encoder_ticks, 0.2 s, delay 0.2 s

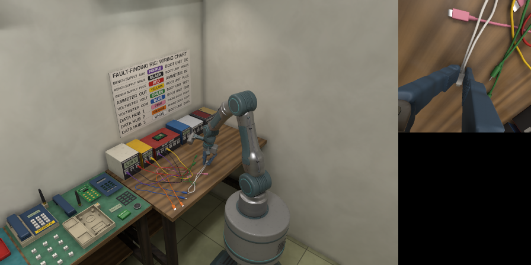R joints 18 14 128 9 31 44, 442 -112 15, 13 4 -99, 93 35 14, 11. Torso joints 23. Base. Camera -455 1008 1087, 56 -66 -51, -77 -64 -1
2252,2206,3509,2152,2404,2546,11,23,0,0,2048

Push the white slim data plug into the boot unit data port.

2252,2174,3477,2142,2470,2538,5,23,0,0,2048
